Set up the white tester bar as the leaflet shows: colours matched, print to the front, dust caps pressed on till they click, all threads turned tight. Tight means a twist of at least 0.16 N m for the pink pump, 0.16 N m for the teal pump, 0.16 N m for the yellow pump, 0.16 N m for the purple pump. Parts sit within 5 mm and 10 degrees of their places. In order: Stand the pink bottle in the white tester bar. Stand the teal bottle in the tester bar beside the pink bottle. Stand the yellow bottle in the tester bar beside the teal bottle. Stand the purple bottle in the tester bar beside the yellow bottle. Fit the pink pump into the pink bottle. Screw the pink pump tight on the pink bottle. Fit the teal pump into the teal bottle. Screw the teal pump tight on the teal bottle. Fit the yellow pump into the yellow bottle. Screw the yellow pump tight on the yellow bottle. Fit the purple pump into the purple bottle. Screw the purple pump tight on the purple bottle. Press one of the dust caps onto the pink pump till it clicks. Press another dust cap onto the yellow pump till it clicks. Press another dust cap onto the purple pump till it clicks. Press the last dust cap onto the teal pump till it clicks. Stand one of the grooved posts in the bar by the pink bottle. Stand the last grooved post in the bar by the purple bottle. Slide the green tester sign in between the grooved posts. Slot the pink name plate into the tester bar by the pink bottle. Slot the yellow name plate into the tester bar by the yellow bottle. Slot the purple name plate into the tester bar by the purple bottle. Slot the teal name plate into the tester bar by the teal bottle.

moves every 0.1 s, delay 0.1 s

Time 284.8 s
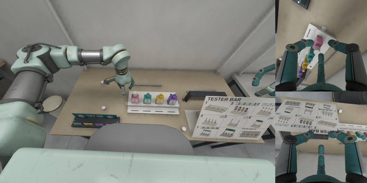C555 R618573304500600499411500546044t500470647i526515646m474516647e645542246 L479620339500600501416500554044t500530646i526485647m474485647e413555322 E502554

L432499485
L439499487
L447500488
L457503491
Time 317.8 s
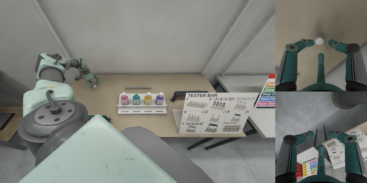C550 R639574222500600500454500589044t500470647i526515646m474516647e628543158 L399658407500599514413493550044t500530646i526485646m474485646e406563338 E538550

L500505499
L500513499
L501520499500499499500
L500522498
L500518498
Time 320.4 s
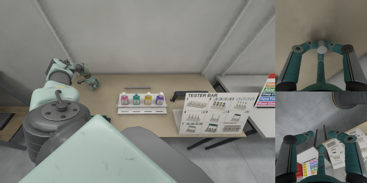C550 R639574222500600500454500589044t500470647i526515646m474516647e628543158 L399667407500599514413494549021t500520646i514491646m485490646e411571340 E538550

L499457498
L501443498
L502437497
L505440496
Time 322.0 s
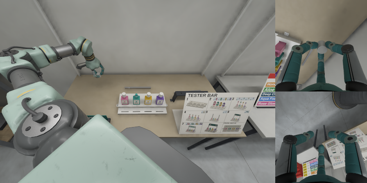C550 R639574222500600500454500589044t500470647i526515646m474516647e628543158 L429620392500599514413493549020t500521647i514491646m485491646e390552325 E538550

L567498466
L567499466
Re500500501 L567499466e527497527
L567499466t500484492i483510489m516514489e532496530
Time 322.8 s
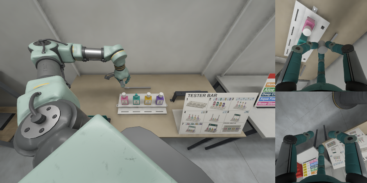C550 R639575222500600500454500589044t500470647i526515646m474516647e627544158 L479620368500599514413493549020t500521647i514491645m484492646e409551342 E538550

L553500472e550499525
L537506480i485510491
L521515488
L507521495
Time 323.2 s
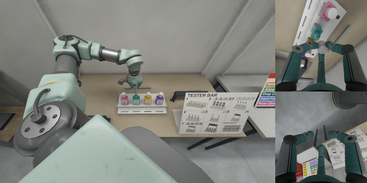C550 R639574222500600500454500589044t500470647i526515646m474516647e627544158 L496620359500599515413493549020t500521647i513491645m484492646e426550351 E538550

L501522498
L499514500
L499506500
L499500500500500499500
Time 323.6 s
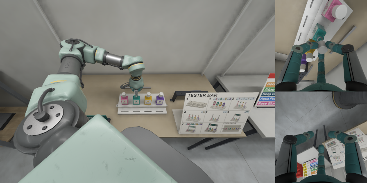C550 R639574221500600500454500589044t500470647i526515646m474516647e627544158 L499628358500599514413493549020t500521647i514491645m484492646e430554352 E538550

hold
hold
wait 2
L498499500
L497499500
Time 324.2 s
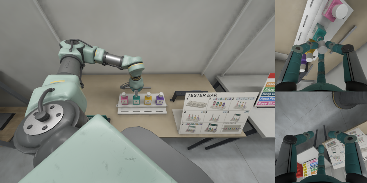C550 R639574221500600500454500589044t500470647i526515646m474516647e627544158 L498628358501599514413494549020t500521647i514491645m484492646e429555352 E538550

hold
hold
hold
L501502498500500503500
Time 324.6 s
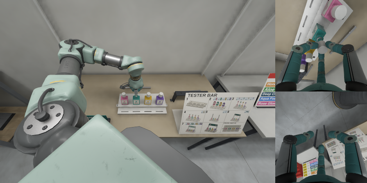C550 R639574221500600500454500589044t500470647i526515646m474516647e627544158 L498628358501599514413494549020t500521647i514491645m484492646e428555352 E538550

L502504497499500505500
L502507497i486511491
L500509499
L498511499
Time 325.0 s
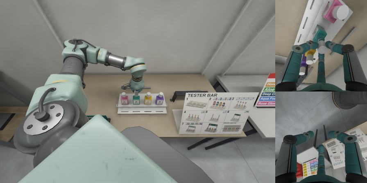C550 R639574221500600500454500589044t500470647i526515646m474516647e627544158 L499631358496599513413490549021t500521647i514492645m484492646e432555353 E538550

L498512499
L499512499500500500500
L499511499
L499510500
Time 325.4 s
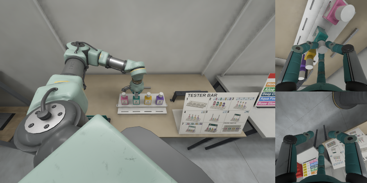C550 R639574221500600500454500589044t500470647i526515646m474516647e627544158 L499635358496599513413490549021t500521647i514492645m484492646e433557353 E538550

L499509500
L499508499
Lt499482491i486509492m516511490
hold
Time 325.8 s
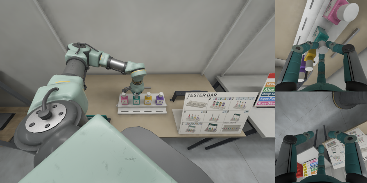C550 R639574222500600500454500589044t500470647i526515646m474516647e627544159 L499637358497599514413490549020t500522646i514493645m485493645e433559354 E538550

hold
L498503500
L498501500
L498498500
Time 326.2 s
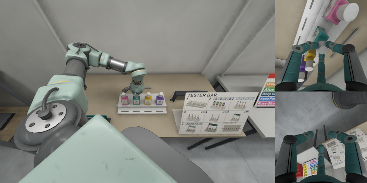C550 R639574222500600500454500589044t500470647i526515646m474516647e627544159 L499637358496599514413490549020t500522646i514493645m485493645e433559354 E538550

L498497499
L498497499
hold
hold
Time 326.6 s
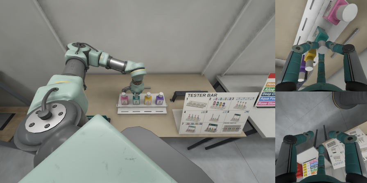C550 R639574221500600500454500589044t500470647i526515646m474516647e627544158 L498636357496599513413490549021t500522646i514492645m485492645e433558353 E538550

hold
hold
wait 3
L499500500
hold
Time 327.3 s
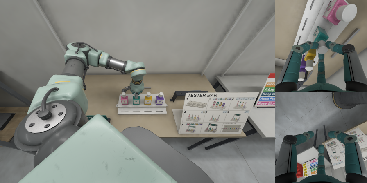C550 R639574221500600500454500589044t500470647i526515646m474516647e627544158 L498636358496599513413490549021t500522646i514492645m485492645e433558353 E538550

Lt499481491i487510493m516512491
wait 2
Lt500491496i493505496m508507496
Lt500501500i499500500m501500500
Lt500502500i501499500m499499500
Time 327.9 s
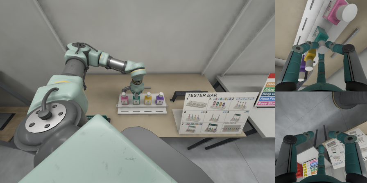C550 R639574221500600500454500589044t500470647i526515646m474516647e627544158 L498636358496599513413490549022t500522646i514492646m484492646e433558353 E538550

Lt500502500i502499500m498499500
Lt500503500i503498500m497498500
Lt500506500i508495500m493496500
Lt500504500i508495500m494496500
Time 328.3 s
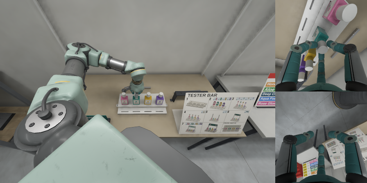C550 R639574221500600500454500589044t500470647i526515646m474516647e627544158 L498636358496599513413490549029t500526646i517490646m481490646e433558353 E538550

Li506496501
Lm498498501
Li502499501
hold
Lm499499500
hold
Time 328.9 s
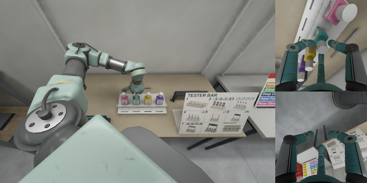C550 R639574221500600500454500589044t500470647i526515646m474516647e627544158 L498636358496599513413490549042t500529646i525485647m475486647e433558353 E538550

hold
L499493499t500502500i502499500m498499500
L499486499
L499476500500501500500e501485501
L498471502500502500500
L498471507500503500500
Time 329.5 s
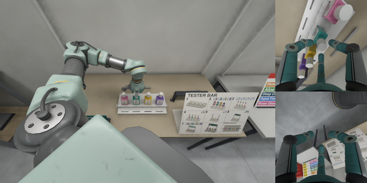C550 R639574221500600500454500589044t500470647i526515646m474516647e627544158 L498632358496599513413490549046t500531646i527485647m473485647e432556353 E538550

L497476512499505500500
L496484520499507500500
L495491528499510500500
L493496540498515500500
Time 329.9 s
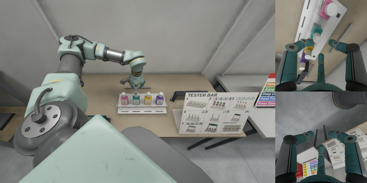C550 R639574221500600500454500589044t500470647i526515646m474516647e627544158 L498623362497599513417491554046t500531646i527484647m473485647e430551353 E538550

L491498552497520500500
L490499559497524500500
L489499560497526500500
L491500551498524500500
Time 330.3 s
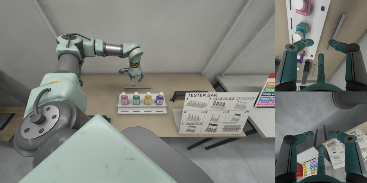C550 R639574221500600500454500589044t500470647i526515646m474516647e627544158 L495622380500600509431493572046t500531646i527484647m473485647e430550353 E538550

L493502541498520500500
L495506531499517500500
L495510527499515500500
L495516523499515501500
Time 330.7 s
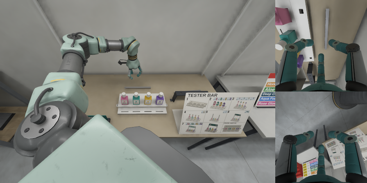C550 R639574221500600500454500589044t500470647i526515646m474516647e627544158 L493624396502600505453496588046t500531647i527484647m473485647e434550354 E538550

L496521520499514501500
L497525514499514501500
L498528510499514500500
L498534505499515501500
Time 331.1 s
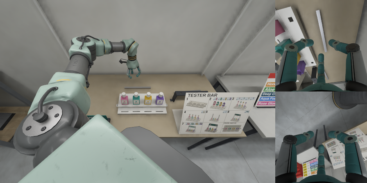C550 R639574221500600500454500589044t500470647i526515646m474516647e627544158 L492631404501600503471498596046t500531647i527484647m473485647e441554356 E538550

L499542502499516501500
L499549500499516501500
L500552499499515501500
L499543499500510501500
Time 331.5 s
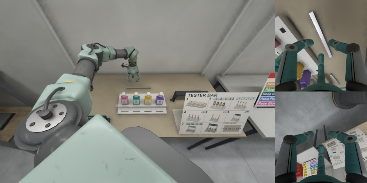C550 R639574221500600500454500589044t500470647i526515646m474516647e627544158 L491646406501600501490500600046t500531646i527484647m473485647e447562356 E538550

L499530499
L499514499
hold
hold
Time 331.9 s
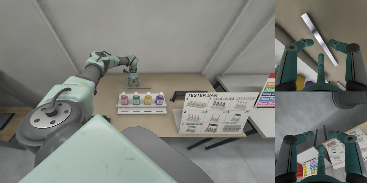C550 R639574221500600500454500589044t500470647i526515646m474516647e627544158 L491659406500600500499500600046t500531646i527484647m473485647e451570355 E538550

hold
hold
hold
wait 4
L499505499
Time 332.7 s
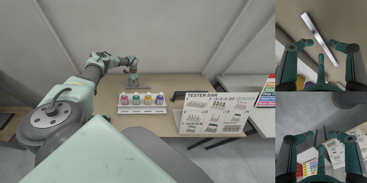C550 R639574221500600500454500589044t500470647i526515646m474516647e627544158 L491660406500600500499500600046t500531646i527484647m473485647e452570355 E538550

L499512499
L500519498
L499521499
L499518499
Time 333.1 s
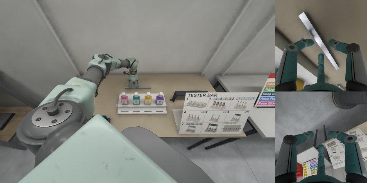C550 R639574221500600500454500589044t500470647i526515646m474516647e627544158 L492665406500600500499500600046t500531646i527484647m473485647e453573355 E538550

L499513499
hold
L499502498
hold
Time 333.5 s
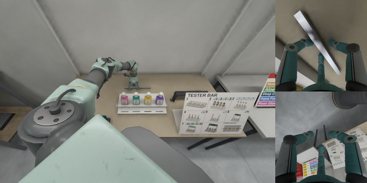C550 R639574221500600500454500589044t500470647i526515646m474516647e627544158 L492670406500600500499500600046t500531646i527484647m473485647e456577354 E538550

hold
L499498499
Lt500492501i495503500m506503500
Lt500495502
Lt500495502
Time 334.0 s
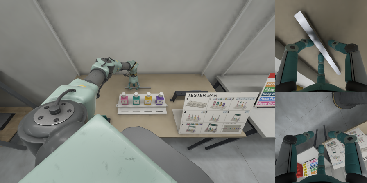C550 R639574221500600500454500589044t500470647i526515646m474516647e627544158 L491670406500600500499500600040t500527647i525486647m476486647e456577354 E538550

Lt500494502
Lt500494501
Lt500492500
Lt500490498
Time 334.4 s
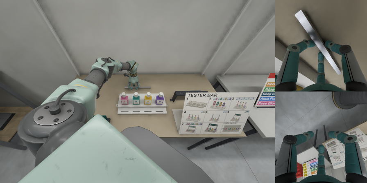C550 R639574221500600500454500589044t500470647i526515646m474516647e627544158 L491670406500600500499500600031t500520649i522487647m479487647e456577354 E538550

Lt500489497
Lt500488497i499501500
Lt500487495i499503499m500503499
Lt500486494i499505499m499506499
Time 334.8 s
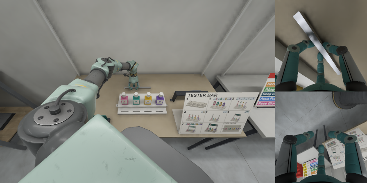C550 R639574221500600500454500589044t500470647i526515646m474516647e627544158 L491670406500600500499500600028t500514649i522485647m479485647e456577354 E538550

Lt500483491i499508498m500508498
Lt500482490i498510498m501510498
Li497511497m502511498
L499497499
L499492498
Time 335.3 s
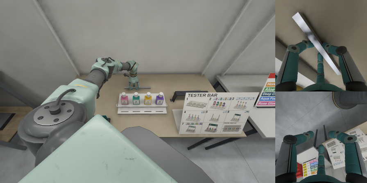C550 R639574221500600500454500589044t500470647i526515646m474516647e627544158 L491670406500600500499500600027t500511648i521485647m478485647e456577354 E538550

L498485497499499499500
L494474494494492496500
L490466491488483492500
L488462490483475490500
